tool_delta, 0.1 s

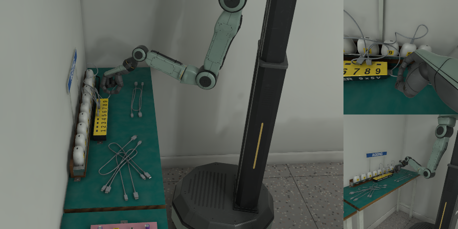R -270 1083 1771, -13 94 -32, -93 0 37, 0, tips 25 46 129, 28 61 131, 8 54 75, -14 52 67. Base. Camera 1114, 2 56 83, 100 -4 0

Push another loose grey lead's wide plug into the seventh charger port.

R509500477500500500501t498507497i499492495m500500500r500500500 B500500500
